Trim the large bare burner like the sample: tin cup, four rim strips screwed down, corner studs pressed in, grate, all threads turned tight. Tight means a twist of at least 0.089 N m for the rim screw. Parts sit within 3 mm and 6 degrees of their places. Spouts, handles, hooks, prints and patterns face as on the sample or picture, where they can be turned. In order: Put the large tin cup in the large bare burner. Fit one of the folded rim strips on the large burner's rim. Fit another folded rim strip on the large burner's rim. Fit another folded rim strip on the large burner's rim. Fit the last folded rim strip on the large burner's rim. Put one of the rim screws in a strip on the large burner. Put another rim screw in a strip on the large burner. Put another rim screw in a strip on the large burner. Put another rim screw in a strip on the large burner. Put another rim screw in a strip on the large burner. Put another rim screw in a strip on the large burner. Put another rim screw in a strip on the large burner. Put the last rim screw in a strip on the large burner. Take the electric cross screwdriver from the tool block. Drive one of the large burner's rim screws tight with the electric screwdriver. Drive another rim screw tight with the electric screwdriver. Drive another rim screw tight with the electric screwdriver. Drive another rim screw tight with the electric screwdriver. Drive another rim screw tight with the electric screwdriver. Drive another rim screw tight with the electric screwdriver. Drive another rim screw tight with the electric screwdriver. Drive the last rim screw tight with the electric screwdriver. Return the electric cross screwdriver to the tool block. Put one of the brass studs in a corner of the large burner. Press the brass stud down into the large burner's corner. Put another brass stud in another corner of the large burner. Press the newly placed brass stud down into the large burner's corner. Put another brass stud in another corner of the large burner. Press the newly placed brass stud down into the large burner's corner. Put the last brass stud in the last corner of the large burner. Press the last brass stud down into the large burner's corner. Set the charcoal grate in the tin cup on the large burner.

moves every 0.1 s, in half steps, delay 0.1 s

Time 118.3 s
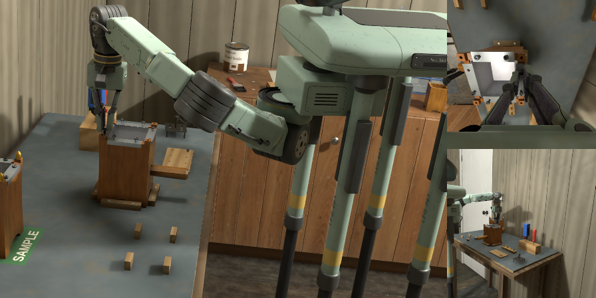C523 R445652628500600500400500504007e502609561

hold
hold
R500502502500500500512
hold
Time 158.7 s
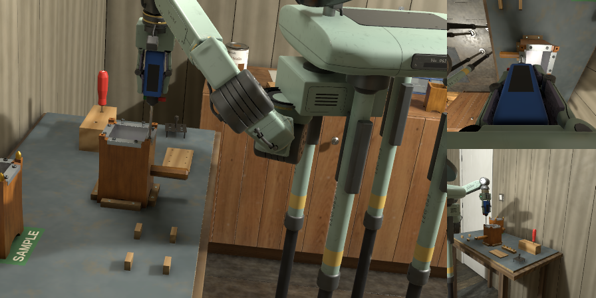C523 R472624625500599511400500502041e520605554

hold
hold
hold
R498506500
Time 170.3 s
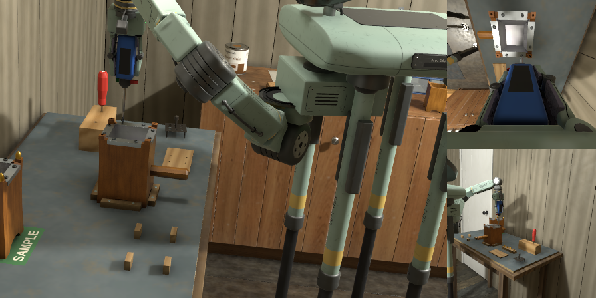C523 R453622645500599511400500503041e501598571

hold
R498514500
R498514500
R498514500
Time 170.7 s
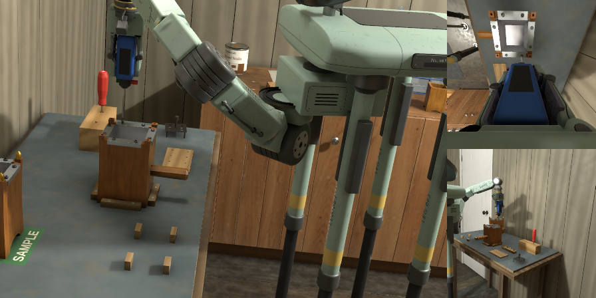C523 R453622645500599511400500503041e501598571

hold
R498514498
R498514498
hold
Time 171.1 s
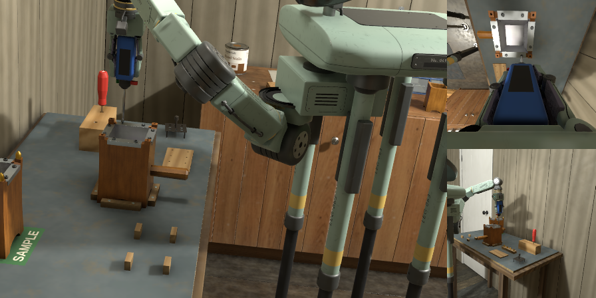C523 R453622645500599511400500503041e501598571

R498514500
R498514500
hold
R498514498
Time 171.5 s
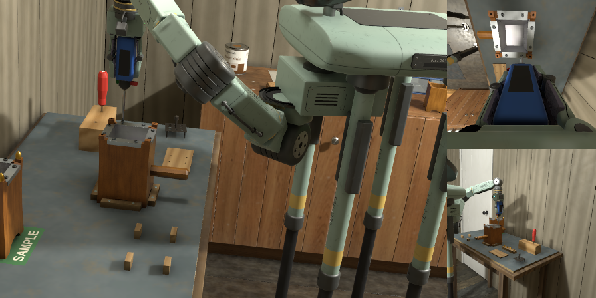C523 R453623645500599511400500503041e500598571

R500514498
hold
R498514500
hold
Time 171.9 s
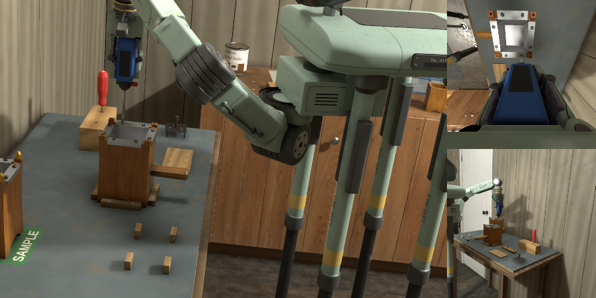C523 R453623645500599511400500503041e501598571

R498514500
hold
R498514498
hold
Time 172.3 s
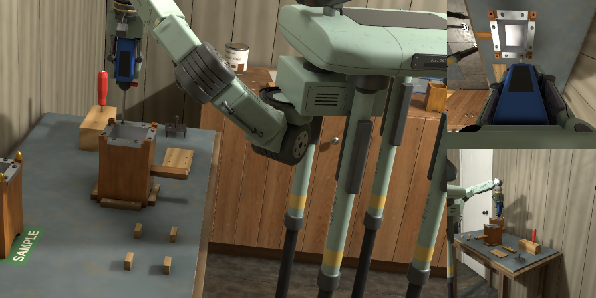C523 R453624645500599511400500503041e501598571

hold
hold
hold
hold
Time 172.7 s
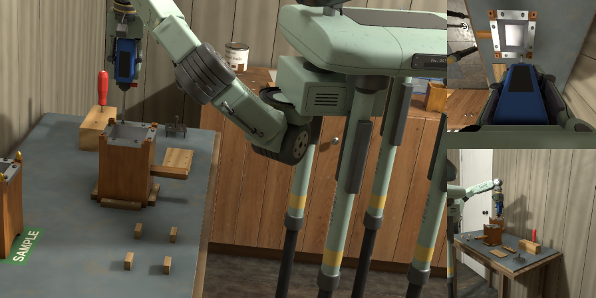C523 R453624645500599511400500502041e501598571

hold
hold
R500506500
R500502500
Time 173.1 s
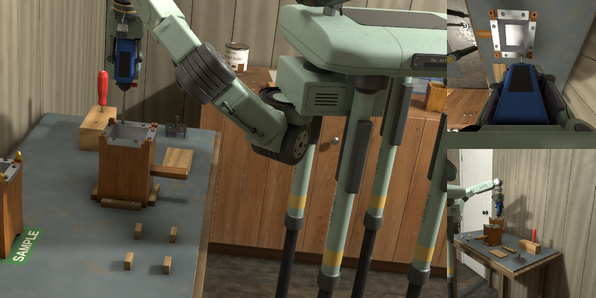C523 R453624645500599511400500502041e501598571

R500500500498496500500
R500498500498488500500e502496502
R500492500498490500500
R500484498
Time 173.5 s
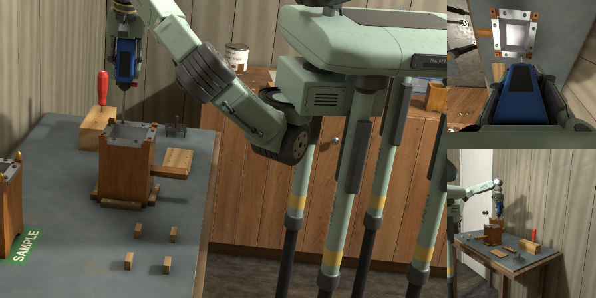C523 R453623645500599511400500496041e501598571

R500480498
R500480502
R496488513500502500500e487500512
R489498528500506500500e474504519
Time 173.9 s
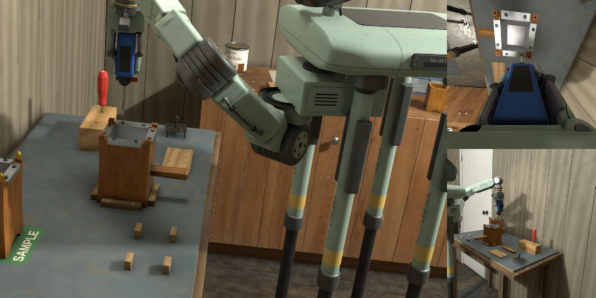C523 R452620646500599510400500497041e500596573

R478508549500510500500e460504535
R469516571500512500500e450504551
R462524583e435518561
R461532588e431530563
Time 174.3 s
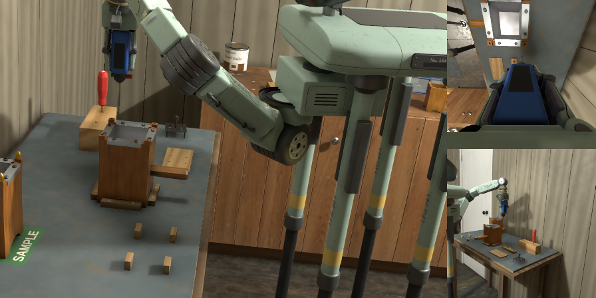C523 R446623660501600510400501503041e489598583

R461536592e442524568
R461536592
R461534592
R461534590
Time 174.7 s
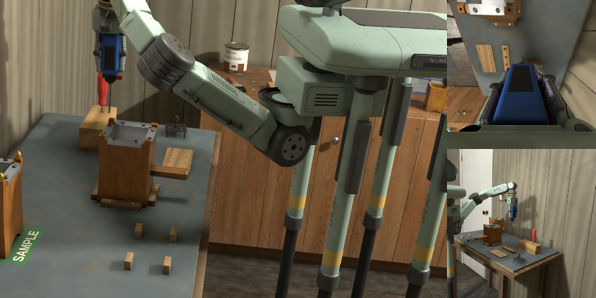C523 R437631679501600510400501504041e478602599

R461536590
R461536590502500502500
R463534587
R467530573
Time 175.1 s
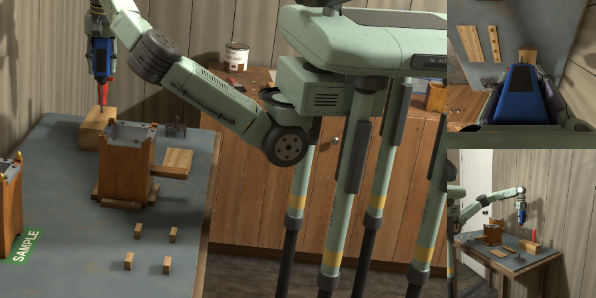C523 R429639698501599510400501504041e471606617

R478528549
R489524524
R497512506
hold
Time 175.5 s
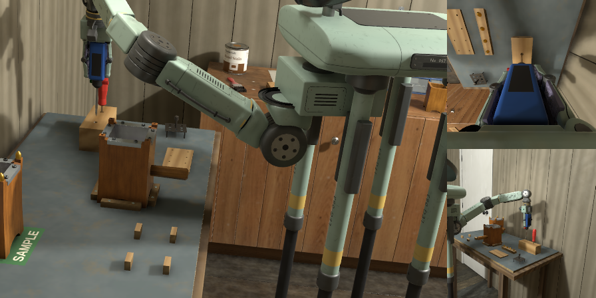C523 R426645705501599510400500504041e469608623

R500498498
hold
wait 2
R500508500
R500518500
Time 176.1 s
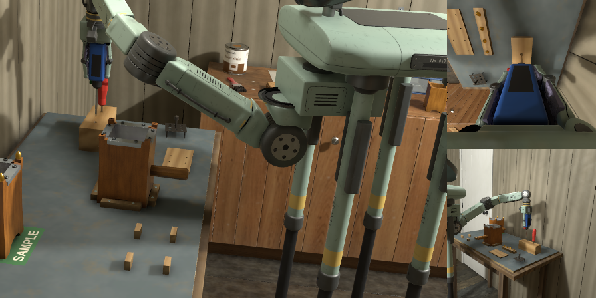C523 R426645705500599511400500503041e469609623

R500528498
R500534498e490522487
R500544500
R500550502
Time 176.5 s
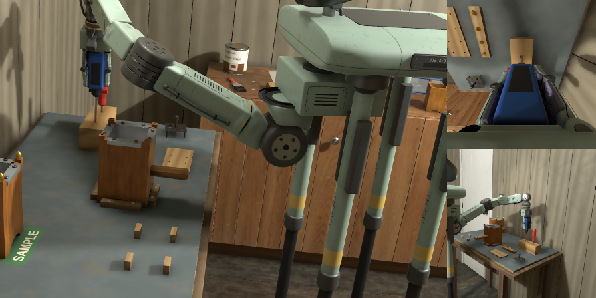C523 R426653705500599511400500503041e467613621

R500550500
R500542498
R502532498
R500524500500500500520
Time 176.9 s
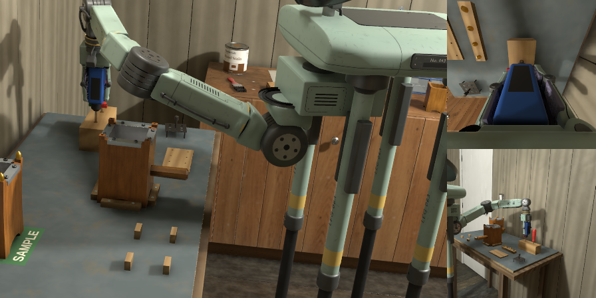C523 R426663705500599511400500503041e466617618

hold
R500504500
hold
hold
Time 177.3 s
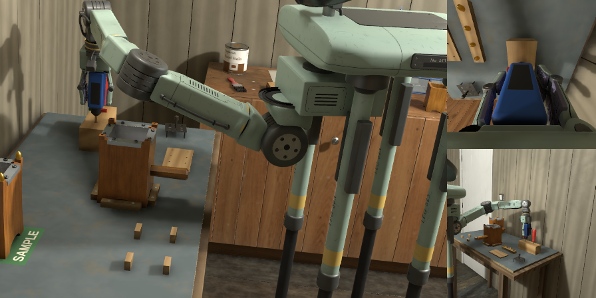C523 R426665705500599511400500503061e465617618

hold
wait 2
R500488500
R500470500
R500444500
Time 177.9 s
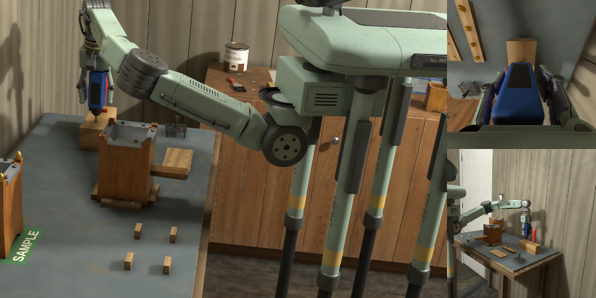C523 R426662705501599511400500503061e466616619

R500422500
R502406500
R502404500
R510418501500506500500
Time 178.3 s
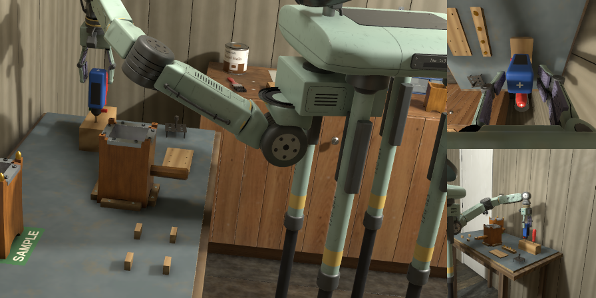C523 R426643705500599511400500503061e469608623

R522440501498514500500
R536470499498524500500
R548494500498532500500
R552508497498536500500
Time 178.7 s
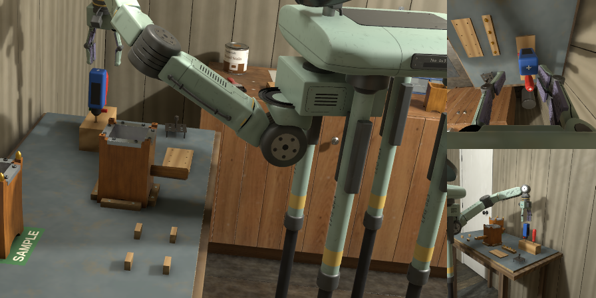C523 R433635705502600510402500520061e471605623

R552512499496538501500
R550518500496538501500
R548524500498536500462
R542530499498536500500
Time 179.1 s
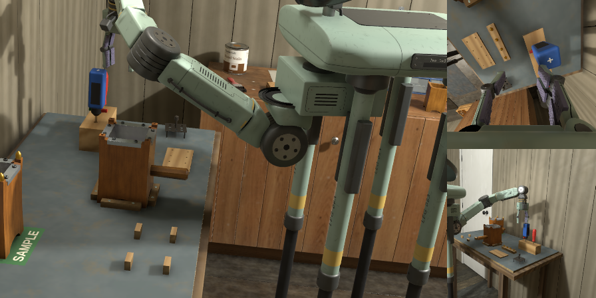C523 R444639705503600507411499546060e471606619

R534534498498538500500e487524490
R530540500498538500500
R526546501498536500500
R526548499498536502500
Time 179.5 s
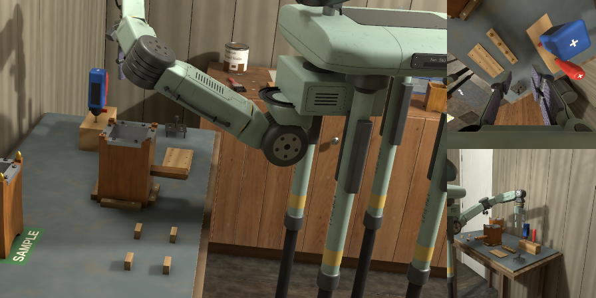C523 R451647705504600504427500568029e468611617

R524548499498536502500
R522546499498536500500
R520550499498538500500
R518552500498536502500
